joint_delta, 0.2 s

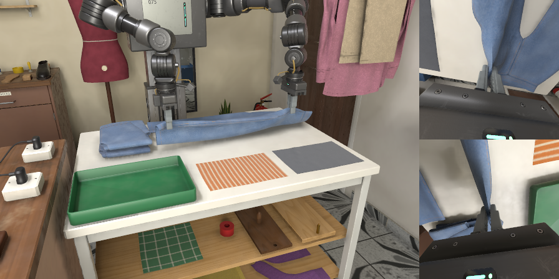R joints 92 9 -116 76 -66 8 -111, 577 -112 919, 0 0 -100, 100 -1 0, 8. L joints 95 39 -126 82 -58 8 -137, 563 388 907, 0 0 -100, -100 2 0, 8. Torso joints 812. Base. Camera 1595 -286 1313, -87 28 -41, 31 95 -2

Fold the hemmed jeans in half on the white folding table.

R517524521585481480552501 L524530505565482482524496 B500500500
